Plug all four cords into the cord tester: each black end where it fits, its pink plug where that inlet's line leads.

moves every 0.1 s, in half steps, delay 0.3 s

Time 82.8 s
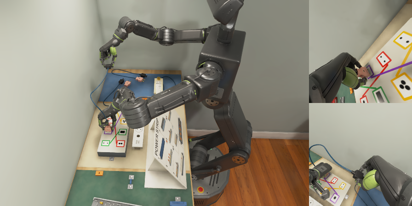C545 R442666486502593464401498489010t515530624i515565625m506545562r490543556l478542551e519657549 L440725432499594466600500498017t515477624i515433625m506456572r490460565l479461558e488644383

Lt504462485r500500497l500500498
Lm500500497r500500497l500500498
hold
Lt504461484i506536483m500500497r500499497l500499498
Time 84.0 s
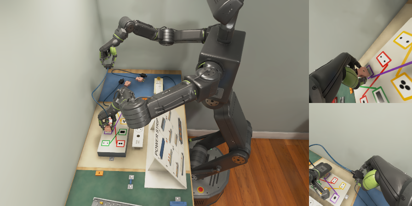C545 R442666486502593464401498489010t515530624i515565625m506545562r490543556l478542551e519657549 L440725432499594466600500498018t515476624i515434625m506454568r490459557l478459551e488644383

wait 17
Rt504537482
hold
hold
hold
hold
hold
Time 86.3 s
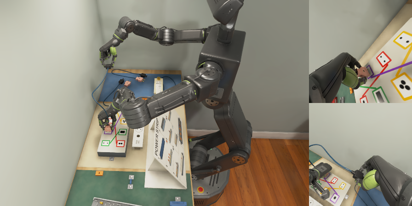C545 R442666486502593464401498489010t515530624i515565625m506545562r490543556l478542551e519657549 L440725432499594466600500498018t515476624i515434625m506453566r490458556l478459551e488644383

hold
hold
hold
hold
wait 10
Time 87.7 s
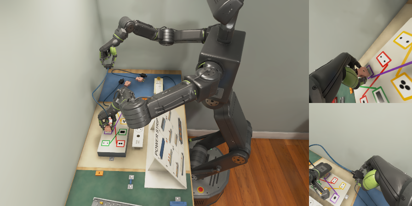C545 R442666486502593464401498489010t515530624i515565625m506545562r490543556l478542551e519657549 L440725432499594466600500498018t515476624i515434625m506453566r490458556l478459551e488644383

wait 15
L500500502497500490500
L496502502495502482500
L496506502495500486500e487494521
L502512500
L504516500498498498500
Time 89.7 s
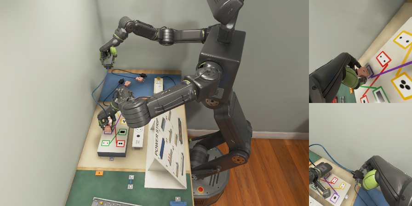C545 R442666486502593464401498489010t514530624i515565625m506545562r490543556l478542551e519657549 L440725432503594465600496498018t515476624i515434625m506453566r490458556l478459551e488644383

L506516498
L508518498500498498500
L508524496500496496500
L508528496
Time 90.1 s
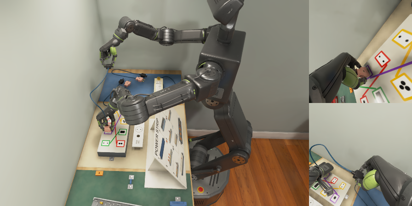C545 R442666486502593464401498489010t514530624i515565625m506545562r490543556l478542551e519657549 L439726432507593463600492499018t515476624i515434625m506453566r490458556l478459551e486643386

L510532495498498496500m500501498r500499500
hold
hold
L512522493
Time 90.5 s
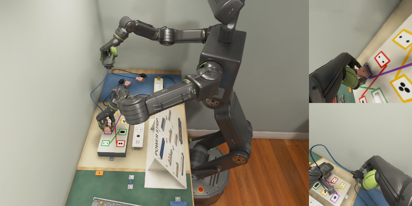C545 R442666486502593464401497489010t514530624i515565625m506545562r490543556l478542551e519657549 L439728432509593464600491501018t514476624i515434625m506453565r490458556l478459551e486644387

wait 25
L512528493498498496500t506456481i508539480
L511532491i508540479
L513536491t507455480
L513538491500498496500m500501499
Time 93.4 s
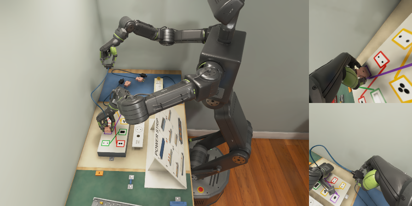C545 R442666486502593464401497489010t514530624i515565625m506545562r490543556l478542551e519657549 L439728432509593463600491501018t513476624i515434625m506454564r490457556l478459551e485644387

L513538491
hold
hold
hold
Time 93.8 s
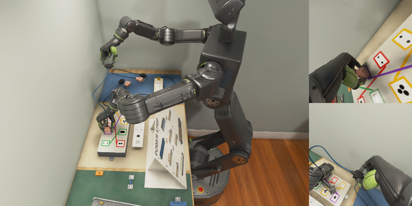C545 R442666487502593464401497489010t514530624i515565625m506545562r490543556l478542551e519657549 L439729432509593463600491503018t512477624i515434624m506454563r490457556l478459551e485645388

hold
hold
hold
hold
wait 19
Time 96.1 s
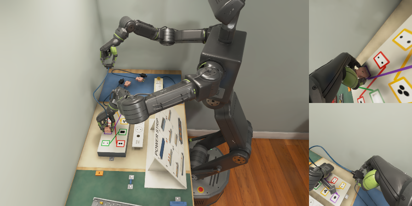C545 R442666487502593464401497489010t514530624i515565625m506545562r490543556l478542551e519657549 L439729432509593464600491503018t512477624i515435624m506454563r490457556l478459551e485645388

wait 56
Rt506537482
hold
hold
hold
hold
hold
hold
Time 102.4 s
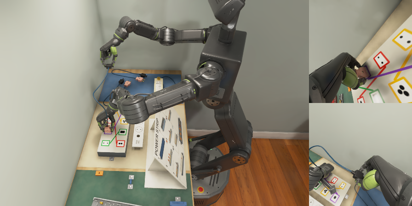C545 R442666487502593464401497489010t515530624i515565625m506545562r490543556l478542551e519657549 L439729432509593464600491503018t512477624i515435624m506454563r490457556l478459551e485645388

hold
hold
hold
hold
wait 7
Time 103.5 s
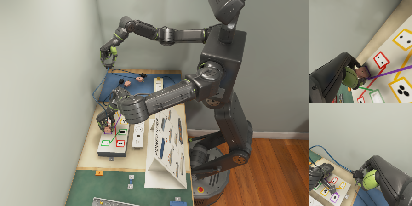C545 R442666487502593464401497489010t515530624i515565625m506545562r490543556l478542551e519657549 L439729432509593464600491503018t512477624i515435624m506454563r490457556l478459551e485645388

hold
hold
hold
hold
hold
hold
hold
hold
hold
Rt504537482
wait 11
Rt503537482
hold
hold
hold
hold
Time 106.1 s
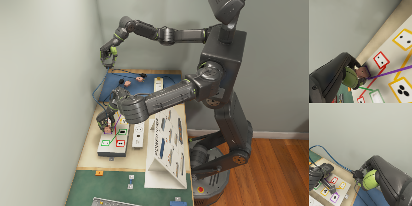C545 R442666487502593464401497489010t515530624i515565625m506545562r490543556l478542551e519657549 L439729432509593464600491503018t512477624i515435624m506454563r490457556l478459551e485645388

hold
hold
hold
hold
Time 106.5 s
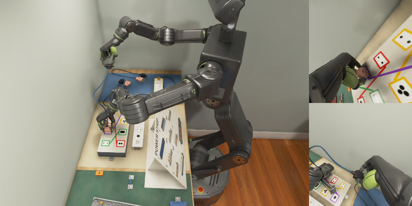C545 R442666487502593464401497489010t514530624i515565625m506545562r490543556l478542551e519657549 L439729432509593464600491503018t512477624i515435624m506454563r490457556l478459551e485645388

hold
hold
hold
L514524493498502496500
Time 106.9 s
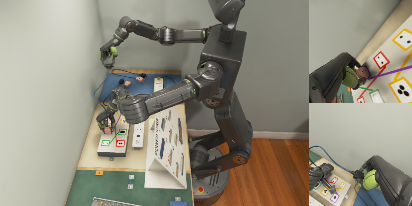C545 R442666487502593464401497489010t513530624i515565625m506545562r490543556l478542551e519657549 L439729432509593464600491503018t512477624i515435624m506454563r490457556l478459551e485645388

L512512493500506498500
L508502496
L506494500500506500500
L504490500
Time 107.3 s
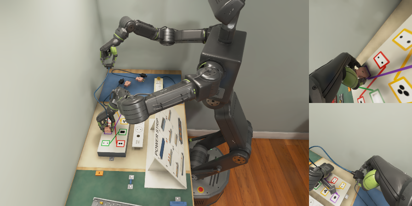C545 R442666487502593464401497489010t513531624i515565625m506545562r490543556l478542551e519657549 L439729432509592463600491503018t512476624i515434624m506454563r490457556l478459551e485645388

Rt507537482 L504488502500504502500
hold
hold
hold
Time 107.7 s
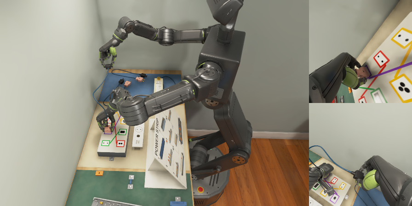C545 R441666486502593464401498489010t513531624i515565625m506545562r490543556l478542551e519657549 L439728432509593463600490499018t515477624i515434624m506454564r490457556l478459551e486645386

hold
hold
hold
hold
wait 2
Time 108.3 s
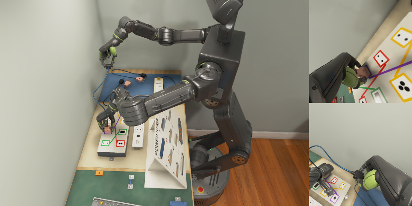C545 R442666486502593464401498489010t513531624i515565625m506545562r490543556l478542551e519657550 L439728432508593463600491498017t515476624i515434625m506454564r490457556l478459551e486644386

hold
hold
hold
hold
Rt508537482
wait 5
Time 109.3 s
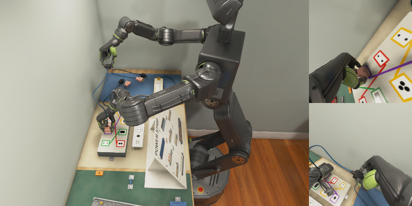C545 R442666486502593464401498489010t516530624i515565625m506545562r490543556l478542551e519657550 L439728432508593463600491498017t515476624i515434625m506454564r490457556l478459551e486644386

hold
hold
Rt503538481i508462480
hold
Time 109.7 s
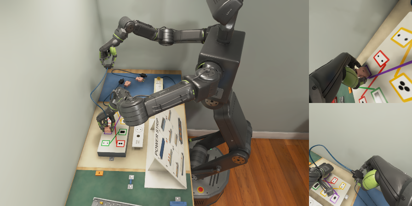C545 R442666486502593464401498489010t517530624i515565625m506545562r490543556l478542551e519657550 L439728432508593463600491498017t515476624i515434625m506454564r490457556l478459551e486644386

hold
hold
hold
hold
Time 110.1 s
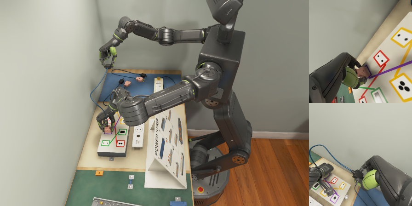C545 R442666486502593464401498489010t517530624i515565625m506545562r490543556l478542551e519657550 L439728432508593463600491498017t515476624i515434625m506454564r490457556l478459551e486644386

hold
Rt502537482
hold
hold
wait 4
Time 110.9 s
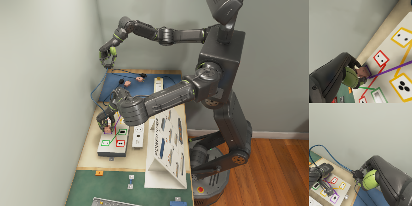C545 R442666486502593464401498489010t516530624i515565625m506545562r490543556l478542551e519657550 L439728432508593463600491498017t515476624i515434625m506454564r490457556l478459551e486644386

hold
hold
hold
hold
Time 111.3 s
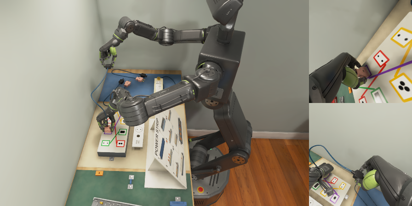C545 R442666486502593464401498489010t515530624i515565625m506545562r490543556l478542551e519657550 L439728432508593463600491498017t515476624i515434625m506454564r490457556l478459551e486644386

hold
hold
hold
hold
hold
